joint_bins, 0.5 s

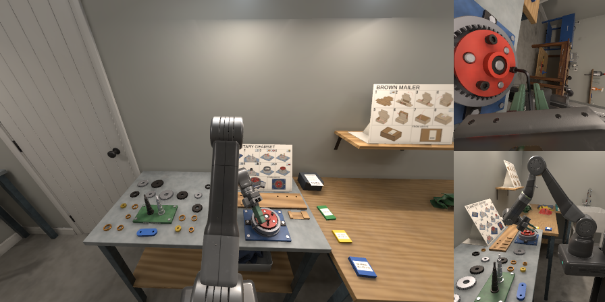R joints 9 51 95 -25 91 74, 349 -203 951, -82 -29 -50, -47 -17 87, 16. Torso joints 484. Base. Camera -77 -9 1553, 87 -8 -48, -9 -100 0

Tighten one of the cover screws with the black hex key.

141 84 150 144 71 110 1 128 128 128 128
